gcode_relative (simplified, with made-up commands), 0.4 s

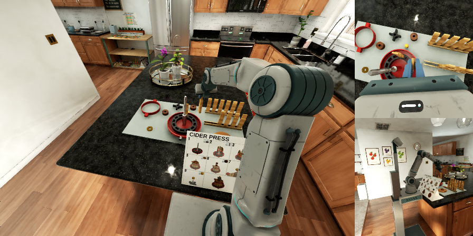R 670 142 272, 51 14 -85, 28 -96 1, 8. Base. Head 11 44. Camera 4 166 714, 71 14 -69, 19 -98 0

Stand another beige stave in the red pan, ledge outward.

G91 G1 X11.3 Y37.3 Z-31.7 A-0.4 B0.0 C28.5 S0.0
